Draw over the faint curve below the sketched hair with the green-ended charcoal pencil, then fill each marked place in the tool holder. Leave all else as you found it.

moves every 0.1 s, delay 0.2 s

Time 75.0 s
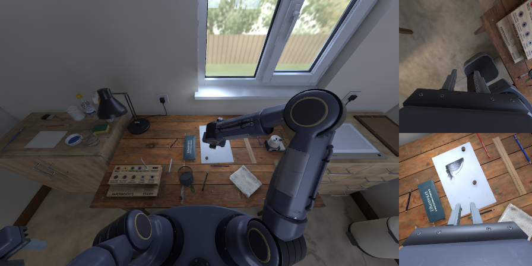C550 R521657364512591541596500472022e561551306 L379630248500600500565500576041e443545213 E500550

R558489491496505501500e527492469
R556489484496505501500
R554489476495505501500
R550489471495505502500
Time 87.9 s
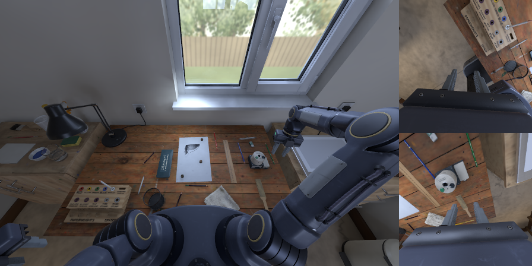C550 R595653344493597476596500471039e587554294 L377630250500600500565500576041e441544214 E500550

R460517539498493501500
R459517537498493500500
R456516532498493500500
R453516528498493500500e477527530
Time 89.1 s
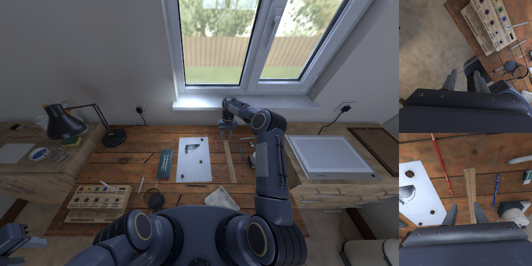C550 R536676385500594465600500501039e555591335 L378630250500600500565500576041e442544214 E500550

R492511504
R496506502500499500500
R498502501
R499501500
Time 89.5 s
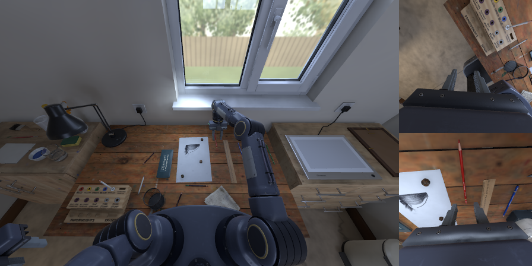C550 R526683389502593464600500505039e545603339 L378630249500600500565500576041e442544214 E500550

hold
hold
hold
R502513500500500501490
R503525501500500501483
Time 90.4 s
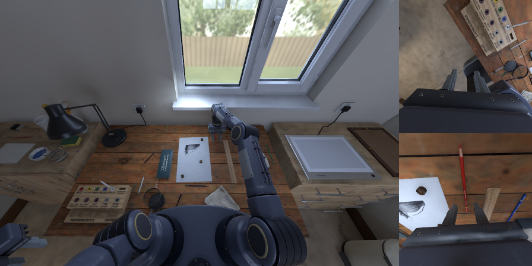C550 R526692390502593464600500506032e543612340 L378630250500600500565500576041e442544214 E500550

R500504499
R500500499
R500499499500500500480
hold
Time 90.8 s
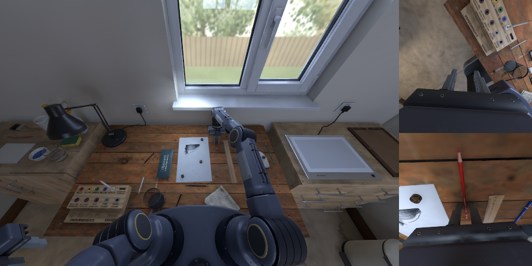C550 R526697391502593464600500506020e542616340 L378630249500600500565500576041e442544214 E500550

hold
hold
hold
hold
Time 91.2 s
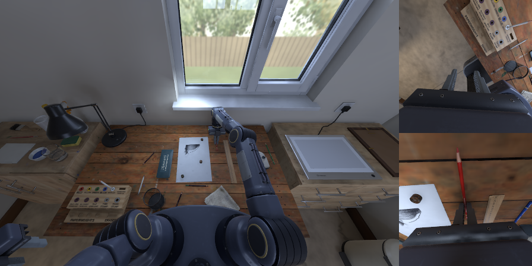C550 R526697391502593464600500506006e542616340 L378630250500600500565500576041e442544214 E500550

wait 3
R500500499
hold
hold
R500487498
R501474495
R504464487
R507460477
R511456467
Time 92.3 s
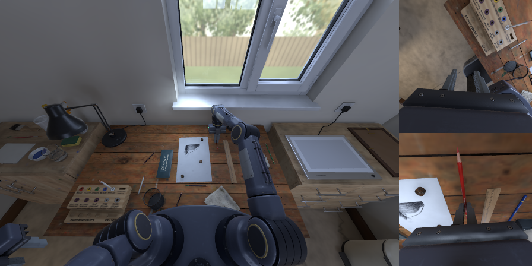C550 R526690389502593464600500506006e543610339 L378630249500600500565500576041e442544214 E500550

R513455460e529440477
R513456458e527445473
R513456457e523450469
R514455457e521453465
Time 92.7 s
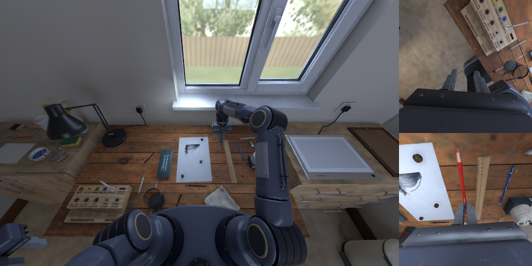C550 R530671375502594465600500506006e554583332 L378630250500600500565500576041e442544214 E500550

R513459460e518461466
R509473474
hold
hold
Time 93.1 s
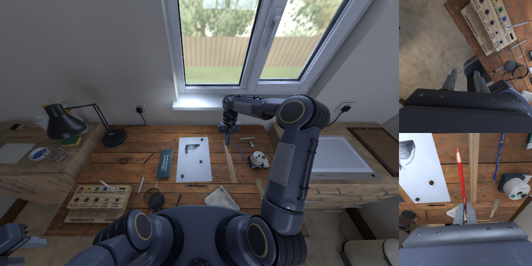C550 R536653358502594465600500506006e563563318 L378630250500600500565500576041e442544214 E500550

R500500500
hold
B497503500
B491509500
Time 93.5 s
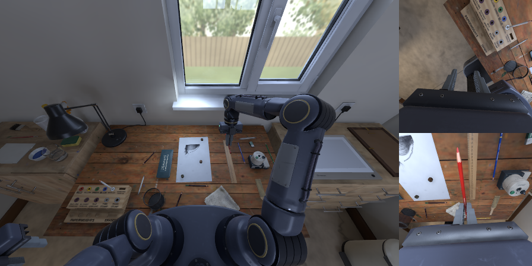C550 R536653357502593464600500506006e564561316 L378630250500600500565500576041e442544214 E500550

B485515500
B479521500
B473527500
B467533499
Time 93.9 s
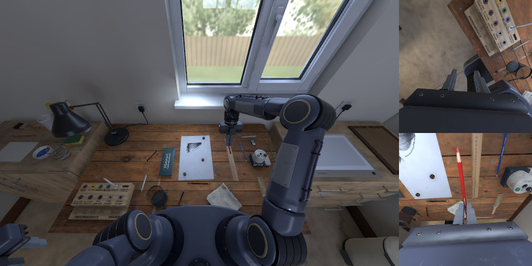C550 R536653357502593464600500506006e565561316 L377630249500600500565500576041e443544214 E500550

B463536499
B459540500
B457543500
B454546500
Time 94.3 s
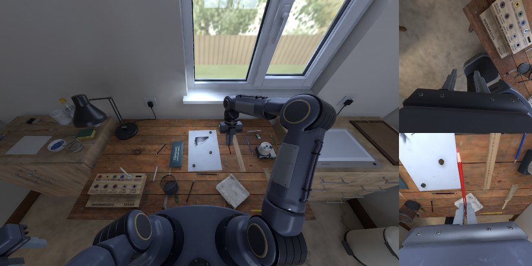C550 R536653357502593464600500506006e566561318 L377630249500600500565500576041e444544216 E500550

B451548499
B450549499
B449550500
B451548500
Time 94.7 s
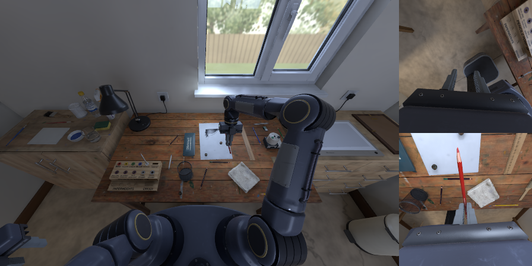C550 R536653357502593464600500506006e567561318 L377630249500600500565500576041e444544216 E500550

B452547500
B455544499
B457543500
B461539500
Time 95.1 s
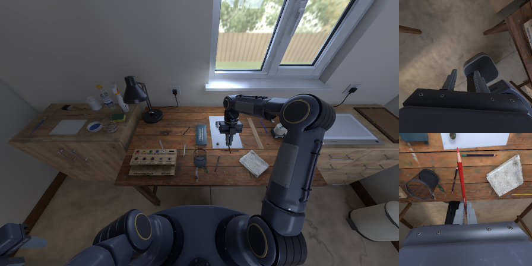C550 R536653357502593464600500506006e567561319 L378630250500600500565500576041e444544217 E500550

B466534500
B470529499
B475524499
B482518500
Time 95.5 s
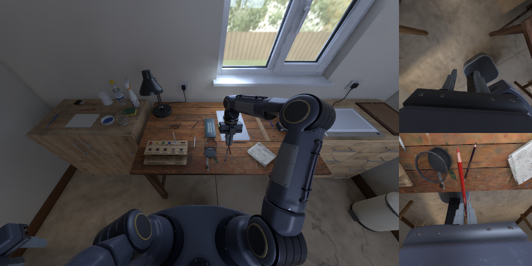C550 R536653357502593464600500506006e566561318 L378630250500600500565500576041e444544216 E500550

B488512500
B495506500
hold
hold
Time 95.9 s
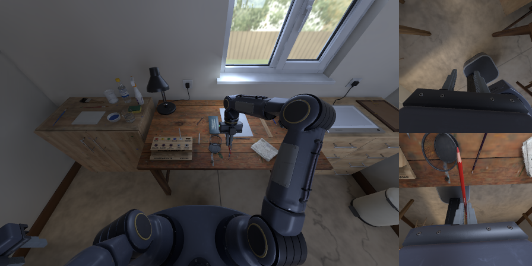C550 R536653357502593464600500506006e565561317 L378630250500600500565500576041e443544215 E500550

hold
hold
R488499501514501501500
R476499503528501502500
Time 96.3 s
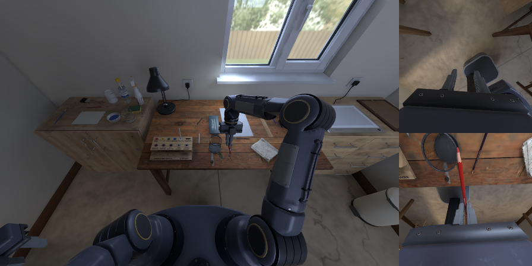C550 R536653357502593464600500506006e564561316 L378630250500600500565500576041e442544214 E500550

R471496503533501501500
R472496505532501501500
R471496506532501502500
R469496506531501502500
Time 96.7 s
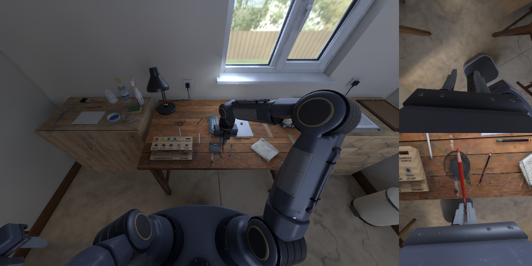C550 R526652359501600502600499504006e563552306 L378630250500600500565500576041e442544214 E500550

R461498508526501502500
R453501510519501502500
R447505514513501501500
R442508516509501500500e446512511
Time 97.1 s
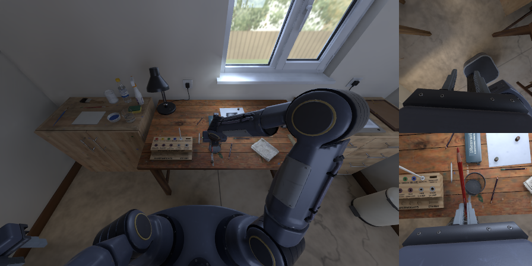C550 R513651362499592539600500503006e551543297 L378630250500600500565500576041e442544214 E500550

R439509516508501500500e447517512
R441509516508501501500e449519508
R440509516508500501500
R440509516507500500500
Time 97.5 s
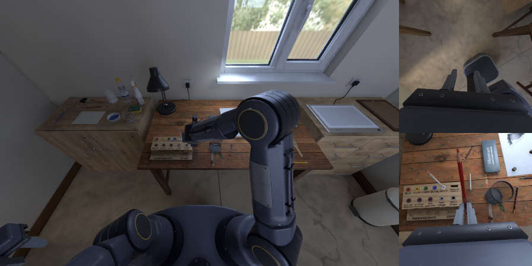C550 R486655369499584554600500502006e529548300 L378630250500600500565500576041e442544214 E500550

R442508515507500500500
R442508515508500501500
R441508515508501501500
R441508516507501501500
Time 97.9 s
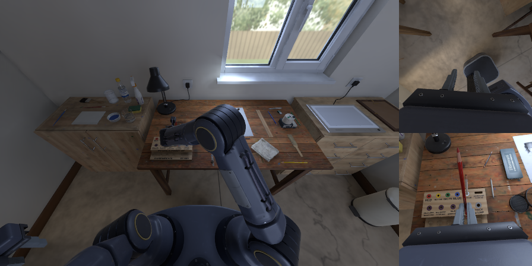C550 R460659376500578562600499501006e507559303 L378630250500600500565500576041e442544214 E500550

R441509516507500500500
R444509516508500500500
R455510517508500501500
R467511520508500501500
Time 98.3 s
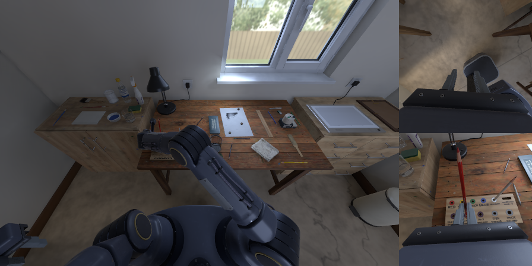C550 R434664383500571571600499500006e490577304 L378630250500600500565500576041e442544214 E500550

R483511521508500500500
R495510519507500500500
R501506515505500501500
R502503509503500500500
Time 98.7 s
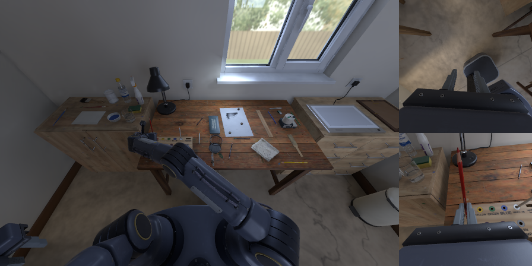C550 R421669391500562578600499500006e480598304 L378630250500600500565500576041e443544214 E500550

R502501504502500500500
hold
R501499500
hold
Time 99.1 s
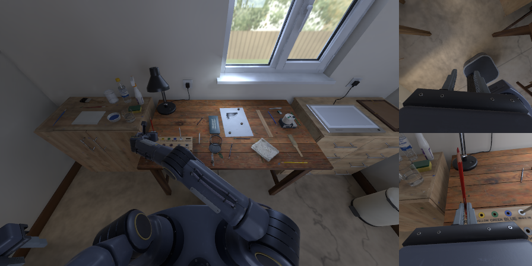C550 R421670395500559581600500500006e479604305 L378630250500600500565500576041e443544214 E500550

hold
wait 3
R502499499
hold
hold
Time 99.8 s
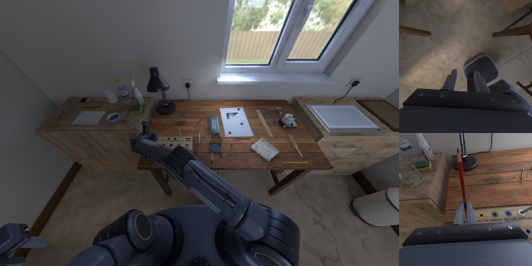C550 R421670395500559581600500500006e479604305 L378630250500600500565500576041e442544214 E500550

hold
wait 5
R503503503
R504507506
R504506505
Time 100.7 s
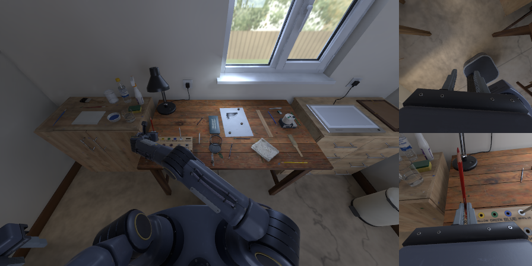C550 R422670395500559581600500500006e479604305 L378630250500600500565500576041e442544214 E500550

R502503502
R501501500
R501501500
R501501501
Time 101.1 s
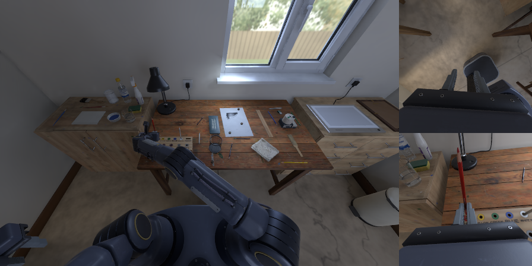C550 R422673397500559581600500500006e480607306 L378630250500600500565500576041e442544214 E500550

R501501500501500500500
R501501497504500500500
R501501495507500500500
hold
